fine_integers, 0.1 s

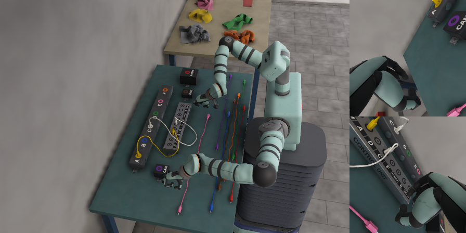R 452 -95 967, 2 -26 -97, 100 -4 3, 11, tips 14 22 91, 15 56 91, 5 36 62. L 477 493 991, 8 26 -96, -100 -4 -9, 12, tips 15 -22 90, 14 -56 91, 5 -36 62. Base. Camera 186 1324 2275, 21 -69 -69, -97 -24 -5
45215,-9503,96725,21120,20293,-2404,1126,1429,2231,9050,1450,5601,9125,538,3633,6235,47679,49303,99128,-20905,19918,1863,1167,1465,-2194,9028,1437,-5609,9135,548,-3635,6205,0,0,0

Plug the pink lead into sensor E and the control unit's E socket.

43811,-10712,94262,20189,19461,-3980,1114,1490,2263,8967,1449,5600,9119,539,3708,6179,46146,50395,95696,-19911,19519,3584,1181,1474,-2173,9003,1430,-5607,9128,548,-3661,6177,1,-4,-2
